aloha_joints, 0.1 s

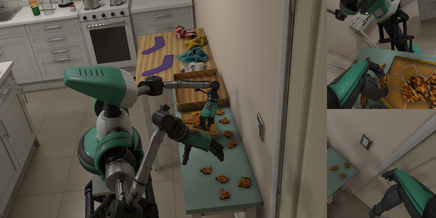R joints 116 95 -54 118 -80 106 -156, 318 -396 421, 3 -1 -100, 100 0 3, 96, tips 15 -12 123, 21 106 124, 4 106 125, -13 107 122, -28 104 102. L joints 78 45 -74 69 114 -100 -106, 490 233 70, -1 -3 -100, 66 75 -2, 31, tips 15 -22 124, 24 -67 125, 7 -70 125, -10 -40 62, -21 -39 56. Torso joints 268. Base. Camera 131 -1295 1229, 8 83 -54, 98 -17 -12
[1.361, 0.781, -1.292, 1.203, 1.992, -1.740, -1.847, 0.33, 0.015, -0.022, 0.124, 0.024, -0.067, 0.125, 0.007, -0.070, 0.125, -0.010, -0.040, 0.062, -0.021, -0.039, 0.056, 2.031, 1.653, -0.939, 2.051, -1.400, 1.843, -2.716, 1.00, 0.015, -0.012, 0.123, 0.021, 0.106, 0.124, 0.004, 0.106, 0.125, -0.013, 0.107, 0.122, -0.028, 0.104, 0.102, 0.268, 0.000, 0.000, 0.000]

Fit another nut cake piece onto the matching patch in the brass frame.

[1.350, 0.832, -1.254, 1.077, 1.985, -1.727, -1.837, 0.17, 0.015, -0.025, 0.123, 0.023, -0.065, 0.125, 0.007, -0.069, 0.125, -0.010, -0.041, 0.062, -0.021, -0.039, 0.057, 2.031, 1.653, -0.940, 2.051, -1.401, 1.842, -2.717, 1.00, 0.015, -0.012, 0.123, 0.021, 0.106, 0.124, 0.004, 0.106, 0.125, -0.013, 0.107, 0.122, -0.028, 0.104, 0.102, 0.269, 0.000, 0.000, 0.000]
